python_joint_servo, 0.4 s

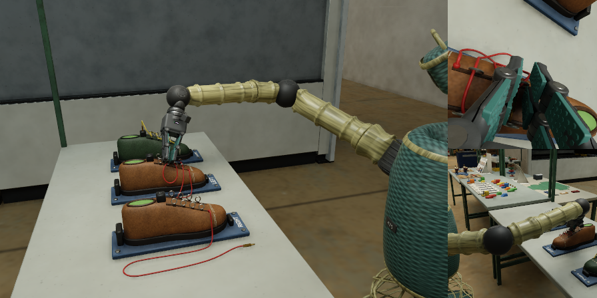R joints 119 47 67 78 -37 -68 -88, 881 -245 953, 15 65 -75, 91 20 35, 12. Torso joints 367. Camera 767 968 1426, -6 -94 -35, -100 7 -1
arm.servo_j([2.085, 0.827, 1.163, 1.361, -0.652, -1.179, -1.541])
arm.gripper.move(0.012)
torso.move(0.367)

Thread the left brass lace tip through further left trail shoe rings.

arm.servo_j([2.073, 0.831, 1.178, 1.358, -0.656, -1.185, -1.537])
